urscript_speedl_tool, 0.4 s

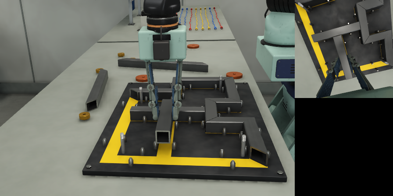R 26 316 719, 1 100 0, 99 -1 -12, 29. Base. Camera 1251, -2 37 93, 100 5 0

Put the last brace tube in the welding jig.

speedl(in_tool([0.008, 0.000, 0.057, 0.00, 0.00, 0.00]), a=5)
rq_move(255)
set_base([0.000, 0.000, 0.000])
